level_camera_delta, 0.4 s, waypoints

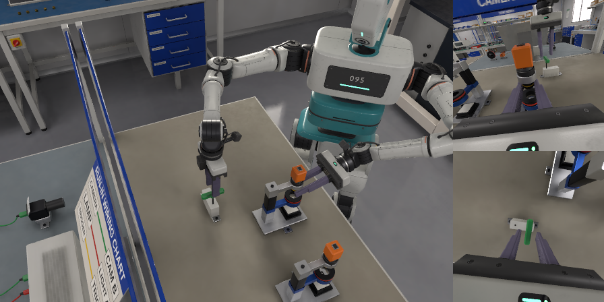R -35 990 768, 0 100 0, 39 1 -92, 40. L 237 993 768, -89 27 -37, -39 0 92, 29. Base. Camera 1135, 1 73 69, 100 -1 0

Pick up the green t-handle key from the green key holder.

R499526500 L500500500500500500471 B500500500
